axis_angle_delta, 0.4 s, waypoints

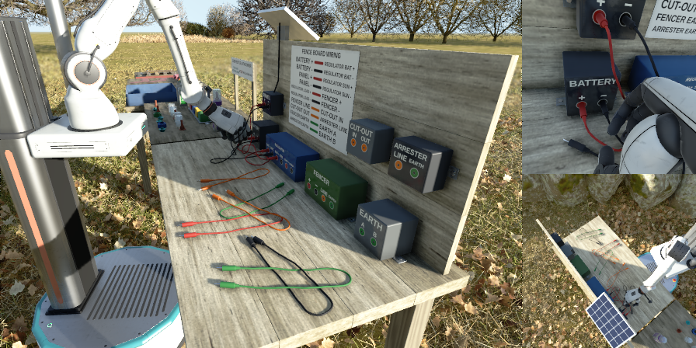R 537 274 43, 11 40 -91, 96 -28 0, 8, tips 24 45 154, 25 89 157, 9 61 105, -14 57 94, -30 56 84. Base. Camera 549 -1085 495, 7 91 -42, 100 -7 0

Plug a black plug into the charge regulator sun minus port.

position: 0.5 2.4 -1.0; rotation: 0.00 0.00 -1.00 3.1; gripper: 0.8; thumb: 0.0 0.0 0.0; index: 0.0 -0.1 0.0; middle: 0.0 0.0 0.0; ring: 0.0 0.0 -0.1; little: 0.0 0.0 0.0
